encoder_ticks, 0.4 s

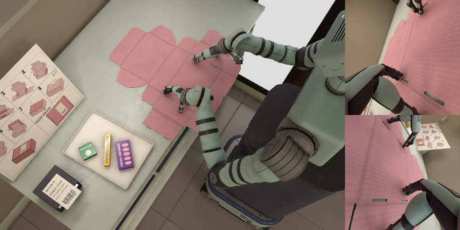R joints 15 15 -19 106 39 -80 -2, 472 -141 833, 25 -20 -95, 69 73 3, 81, tips 12 -11 102, 18 89 104, 3 90 105. L joints 22 15 -33 103 22 -89 39, 478 108 833, 15 27 -95, -92 40 -3, 81, tips 13 11 103, 18 -89 104, 3 -90 105. Torso joints 297. Base. Camera 159 654 2162, 20 -34 -92, -84 -55 2
2214,2223,1833,3255,2497,1142,2023,81,12,-11,102,18,89,104,3,90,105,2296,2220,1674,3217,2298,1036,2497,81,13,11,103,18,-89,104,3,-90,105,297,0,0,2048

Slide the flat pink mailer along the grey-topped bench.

2215,2223,1832,3249,2498,1150,2021,72,16,-3,105,18,89,104,3,90,105,2289,2223,1672,3220,2289,1041,2500,81,15,10,103,18,-89,104,3,-90,105,297,0,0,2048
